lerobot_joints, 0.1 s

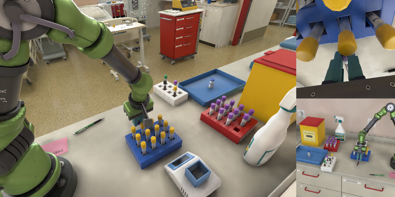R joints 34 30 43 123 -17 38 -91, 342 74 38, 0 27 -96, -100 -1 0, 15. Camera 184 -331 477, 37 70 -61, 86 -50 -5
{"j1.pos": 34.3, "j2.pos": 29.9, "j3.pos": 42.5, "j4.pos": 123.1, "j5.pos": -16.8, "j6.pos": 38.5, "j7.pos": -90.9, "grip.pos": 16}

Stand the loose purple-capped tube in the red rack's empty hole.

{"j1.pos": 39.4, "j2.pos": 23.7, "j3.pos": 47.2, "j4.pos": 121.7, "j5.pos": -16.3, "j6.pos": 44.1, "j7.pos": -97.9, "grip.pos": 12}
